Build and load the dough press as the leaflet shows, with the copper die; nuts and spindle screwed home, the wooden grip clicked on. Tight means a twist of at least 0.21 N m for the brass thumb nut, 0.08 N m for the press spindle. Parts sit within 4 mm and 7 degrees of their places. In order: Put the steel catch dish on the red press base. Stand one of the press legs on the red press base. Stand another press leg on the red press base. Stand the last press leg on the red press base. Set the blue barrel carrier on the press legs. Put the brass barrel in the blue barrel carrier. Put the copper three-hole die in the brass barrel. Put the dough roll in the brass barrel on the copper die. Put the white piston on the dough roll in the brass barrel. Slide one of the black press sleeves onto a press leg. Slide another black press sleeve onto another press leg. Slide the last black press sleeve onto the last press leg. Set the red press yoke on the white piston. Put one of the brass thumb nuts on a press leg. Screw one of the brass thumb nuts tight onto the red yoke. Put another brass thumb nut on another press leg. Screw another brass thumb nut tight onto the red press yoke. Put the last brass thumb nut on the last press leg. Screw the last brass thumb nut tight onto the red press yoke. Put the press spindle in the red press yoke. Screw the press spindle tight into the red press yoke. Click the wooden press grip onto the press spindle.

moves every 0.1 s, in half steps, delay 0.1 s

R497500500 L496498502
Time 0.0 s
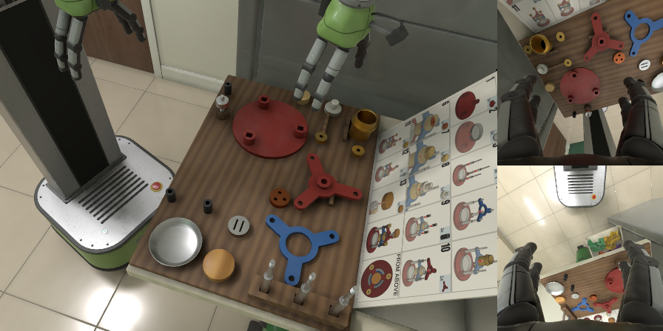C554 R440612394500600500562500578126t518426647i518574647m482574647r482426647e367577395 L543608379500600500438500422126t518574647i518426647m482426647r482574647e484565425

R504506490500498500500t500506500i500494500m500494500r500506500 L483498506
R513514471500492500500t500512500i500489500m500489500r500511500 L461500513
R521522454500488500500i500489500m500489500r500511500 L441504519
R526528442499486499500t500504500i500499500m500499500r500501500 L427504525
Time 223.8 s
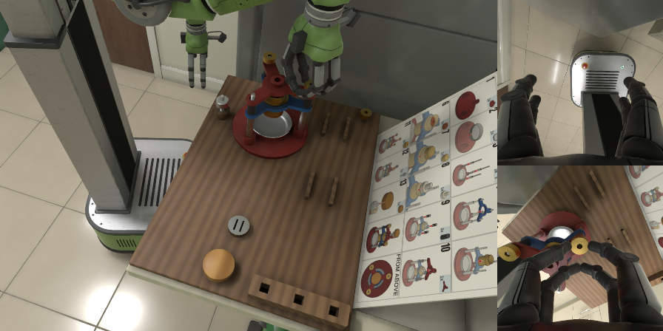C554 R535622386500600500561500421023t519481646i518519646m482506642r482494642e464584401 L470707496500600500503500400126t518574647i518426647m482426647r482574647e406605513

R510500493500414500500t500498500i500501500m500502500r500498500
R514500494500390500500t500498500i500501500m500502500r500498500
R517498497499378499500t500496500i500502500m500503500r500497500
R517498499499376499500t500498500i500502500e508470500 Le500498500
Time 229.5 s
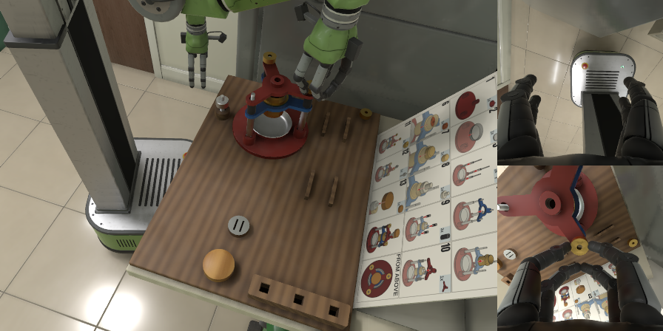C554 R541622385500600500588500547022t518481647i518519647m482507642r482494642e468581400 L471707496500600500503500400126t518574647i518426647m482426647r482574647e406605513

R479500497500626500500t501511496i499483494m500497499r500503499e483504501
R479500499500624500500t501510496i499484494m500498499r500502499e482504502
R479498505500624500500i499484494e483502503
R481500509500626500500i499485495m500498499r500502499e485506505
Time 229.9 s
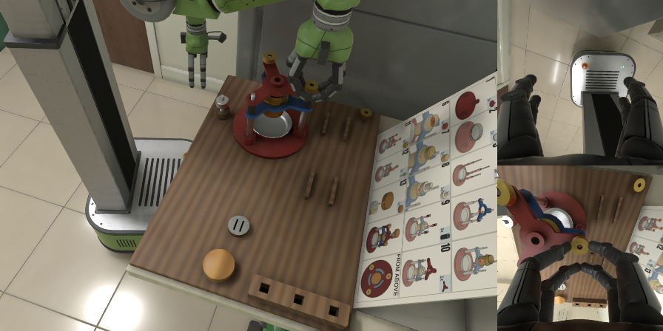C554 R537622385500600500592500461022t519481646i518519647m482507643r482494643e465582401 L470707496500600500503500400126t518574647i518426647m482426647r482574647e406605513

R483500512500618500500i499485495
R489498509500576500500i499484495
Ri499483494m500497499r500503499
Ri499483494
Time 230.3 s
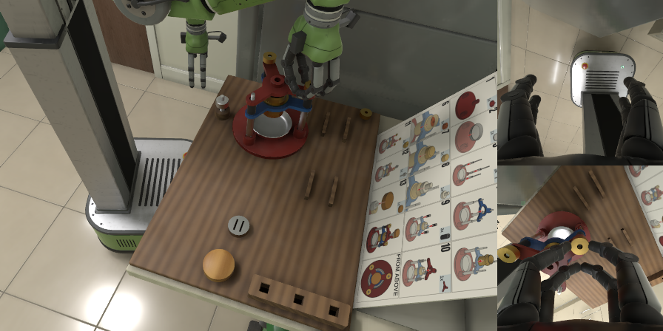C554 R535622386500600500557500418023t519481646i518519647m482507643r482494643e463584401 L470707496500600500503500400126t518574647i518426647m482426647r482574647e406605513

Ri499483494
Rt500508498i499487496m500498499r500502499
R499500499500494500500t500503500i500496499m500499500r500501500
R500500497500484500500t500499500i500501500m500501500r500499500
R503500497500466500500r500498500
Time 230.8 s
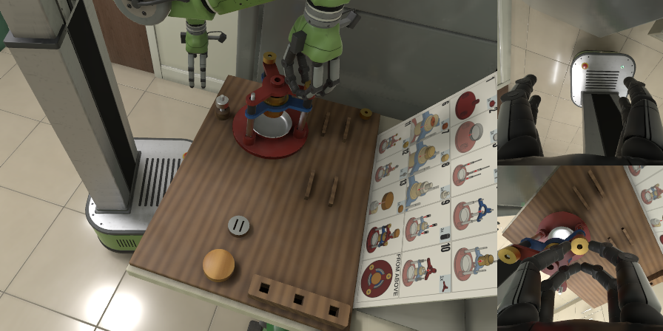C554 R535622386500600500558500419023t519480647i518519647m482507643r482494643e463584401 L470707496500600500503500400126t518574647i518426647m482426647r482574647e406605513

R504500496500444500500t500498499i500502500m500502500r500498500
R510500493500414500500t500498500i500502500m500503500r500497500
R512498492500390500500t500496500i500504500m500508501r500493501
R515498495500378500500t500497500m500511502r500488502
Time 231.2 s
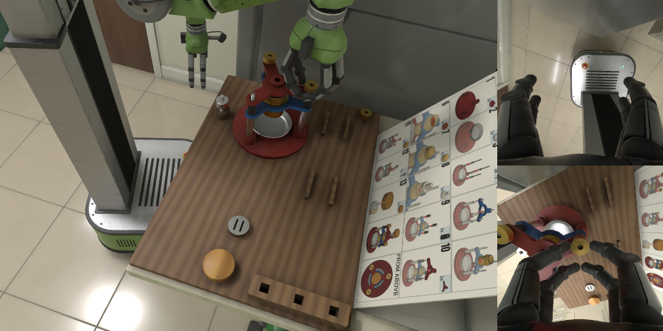C554 R536622385500600500585500447028t519478646i518522647m482509643r482492643e464582401 L470707496500600500503500400126t518574647i518426647m482426647r482574647e406605513

R517498499500376500500t500499500i500501500m500511503r500488503
R517498505500376500500i500500499m500508502r500490502
R516498507501374499500m500505501
R515498511501374499500m500503501r500497501
